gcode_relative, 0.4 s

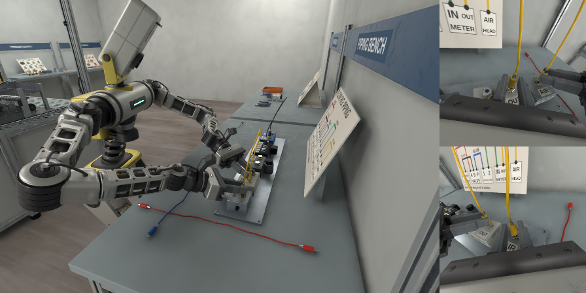R 541 -216 85, 85 40 -34, 43 -90 0, 21. L 556 -125 84, 75 -56 -34, -60 -80 0, 21. Base. Camera 594 -809 497, -18 89 -42, 98 19 -2

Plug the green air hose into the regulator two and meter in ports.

T1 G91 G1 X-15.8 Y-6.9 Z3.5
T2 G91 G1 X-13.1 Y9.9 Z2.7
